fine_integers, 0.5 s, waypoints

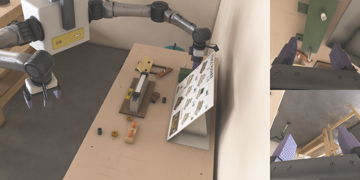R 520 -412 289, -21 4 -98, -18 -98 0, 94. L 643 444 131, 0 0 -100, 63 -77 0, 74. Base. Camera 1282 -770 989, -51 58 -63, 72 70 6
52049,-41244,28917,-30920,2740,3259,9400,64331,44399,13055,29574,10564,-56,7415,0,0,0

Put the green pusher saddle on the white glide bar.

52033,-41255,28873,-30918,2740,3268,9400,64673,44830,6036,29962,9447,-36,7415,4,0,0
